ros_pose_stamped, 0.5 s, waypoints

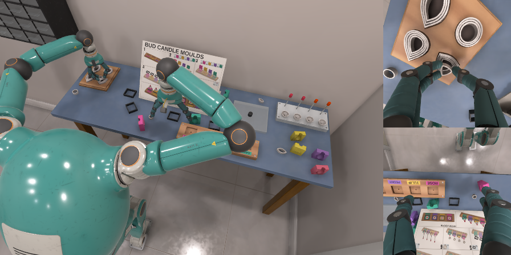R 333 -280 211, 0 0 -100, 0 100 0, 126, tips 0 -75 146, 12 74 147, -12 74 147. L 620 192 53, 0 -1 -100, 46 -89 1, 18, tips 0 18 146, 12 -17 147, -12 -17 147. Base. Camera -185 -442 929, 55 8 -83, 19 -98 3
right_pose: {position: {x: 0.3325, y: -0.2797, z: 0.2110}, orientation: {x: 0.000, y: 1.000, z: 0.000, w: 0.001}}
right_gripper: {position: 0.1261}
right_thumb: {thumb_x: 0.0000, thumb_y: -0.0749, thumb_z: 0.1456}
right_index: {index_x: 0.0115, index_y: 0.0736, index_z: 0.1467}
right_middle: {middle_x: -0.0115, middle_y: 0.0736, middle_z: 0.1467}
left_pose: {position: {x: 0.6201, y: 0.1916, z: 0.0528}, orientation: {x: 0.971, y: 0.239, z: 0.002, w: 0.003}}
left_gripper: {position: 0.0176}
left_thumb: {thumb_x: 0.0000, thumb_y: 0.0177, thumb_z: 0.1460}
left_index: {index_x: 0.0115, index_y: -0.0167, index_z: 0.1470}
left_middle: {middle_x: -0.0115, middle_y: -0.0173, middle_z: 0.1474}
base: {forward: 0.0000, left: 0.0000, turn_left: 0.000}

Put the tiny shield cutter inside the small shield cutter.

right_pose: {position: {x: 0.3322, y: -0.2794, z: 0.2109}, orientation: {x: 0.000, y: 1.000, z: 0.000, w: 0.001}}
left_pose: {position: {x: 0.6219, y: 0.1919, z: 0.0480}, orientation: {x: 0.971, y: 0.240, z: 0.003, w: 0.004}}
left_gripper: {position: 0.0026}
left_thumb: {thumb_x: 0.0000, thumb_y: 0.0122, thumb_z: 0.1441}
left_index: {index_x: 0.0115, index_y: -0.0132, index_z: 0.1461}
left_middle: {middle_x: -0.0115, middle_y: -0.0127, middle_z: 0.1462}
base: {forward: -0.0001, left: -0.0001, turn_left: 0.000}
